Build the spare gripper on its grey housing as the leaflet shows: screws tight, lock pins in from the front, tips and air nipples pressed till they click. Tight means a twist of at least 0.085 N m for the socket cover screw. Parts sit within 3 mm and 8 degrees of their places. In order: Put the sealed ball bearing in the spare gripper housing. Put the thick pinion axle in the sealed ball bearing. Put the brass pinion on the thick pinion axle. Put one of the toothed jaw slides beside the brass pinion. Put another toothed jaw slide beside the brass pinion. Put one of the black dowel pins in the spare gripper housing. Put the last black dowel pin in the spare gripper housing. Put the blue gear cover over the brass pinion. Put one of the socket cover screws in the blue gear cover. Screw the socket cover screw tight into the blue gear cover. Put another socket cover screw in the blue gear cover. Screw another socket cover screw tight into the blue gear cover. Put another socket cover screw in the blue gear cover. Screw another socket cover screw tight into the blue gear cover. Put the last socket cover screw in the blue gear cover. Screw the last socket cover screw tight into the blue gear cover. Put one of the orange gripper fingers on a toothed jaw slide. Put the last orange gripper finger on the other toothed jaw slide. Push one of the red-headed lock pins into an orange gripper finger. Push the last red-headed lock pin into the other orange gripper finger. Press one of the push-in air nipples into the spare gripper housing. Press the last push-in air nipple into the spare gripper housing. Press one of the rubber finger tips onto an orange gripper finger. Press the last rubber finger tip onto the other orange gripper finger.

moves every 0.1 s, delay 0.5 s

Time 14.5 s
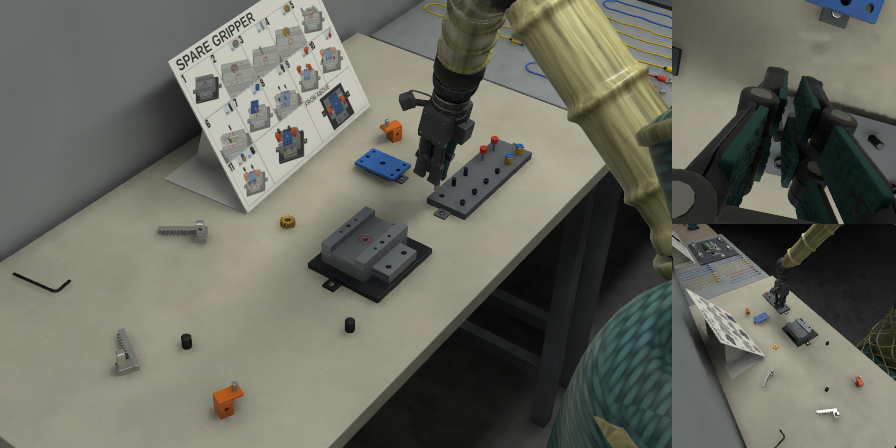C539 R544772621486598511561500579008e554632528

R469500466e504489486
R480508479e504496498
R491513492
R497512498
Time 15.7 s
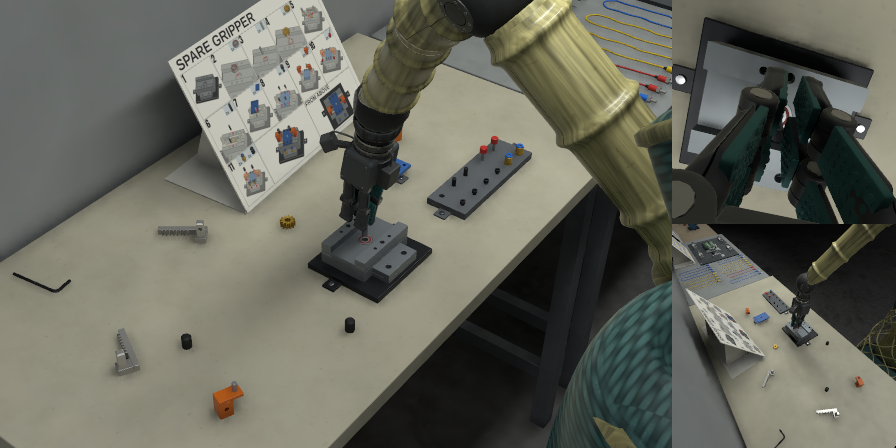C539 R513769587486598510561500579008e544625502

R500505500
R500505499
R500506499
R500504500
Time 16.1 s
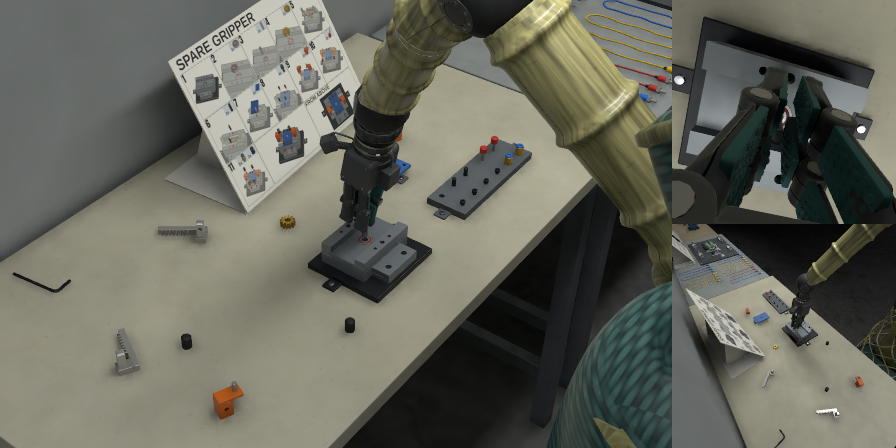C539 R513770587486598511561500579008e544626503

hold
hold
R500500499500500500511
hold
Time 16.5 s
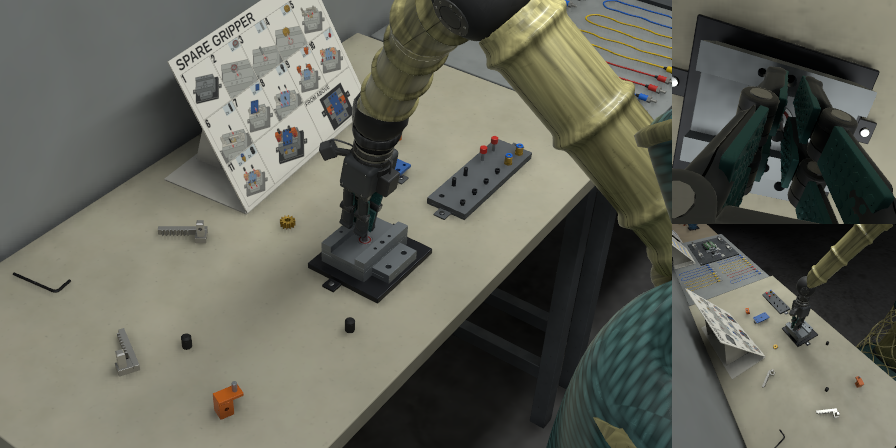C539 R513773587487598511561499579008e542627503

hold
R500500500
hold
hold
R500495500
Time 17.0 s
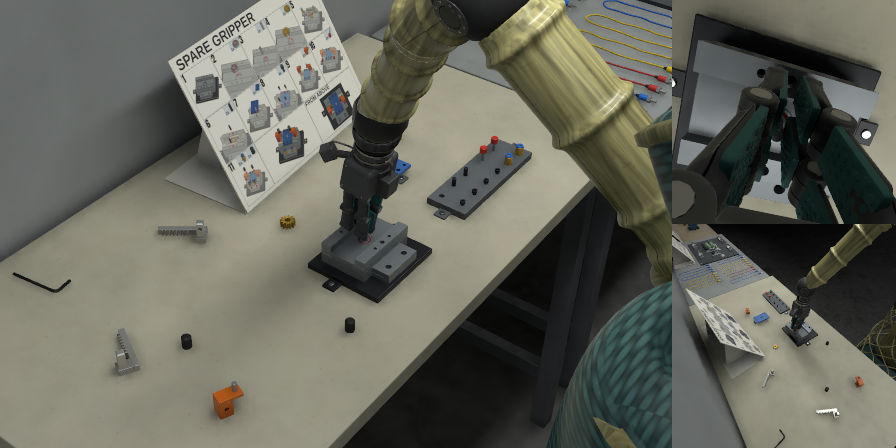C539 R513774587487598511561499579010e542627504

R500489500
R498482501
R493479504501499501526e501495489
R477490514502494503500e501503506
R461506525503490505500e501513528
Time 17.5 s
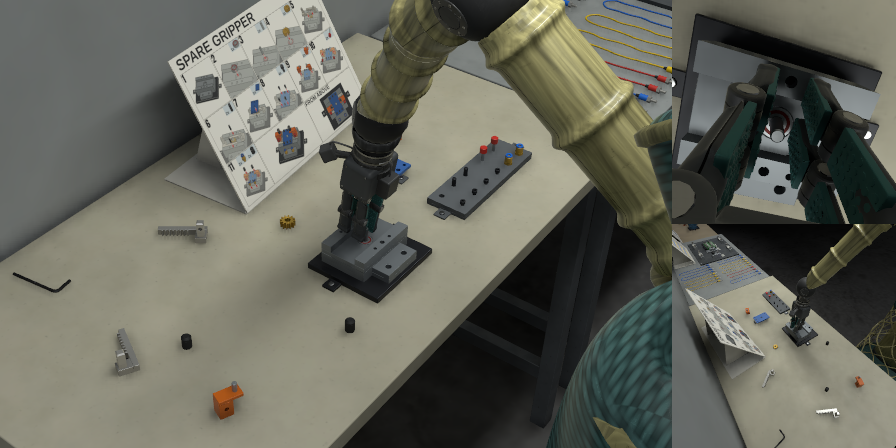C539 R513774587487599511561499579020e542628504

R453517532503488507500e501520540
R452519533503487507500e502524542
R457517528503488507500e503525540
R462516523503490507500
